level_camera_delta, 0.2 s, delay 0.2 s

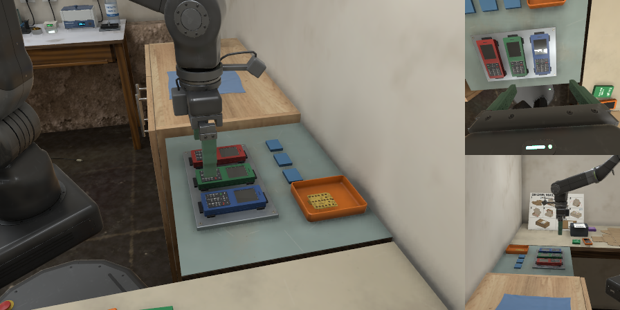R -52 328 514, 0 100 0, 22 0 -98, 110. Camera 469, -1 55 83, 100 1 0

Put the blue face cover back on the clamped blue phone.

done
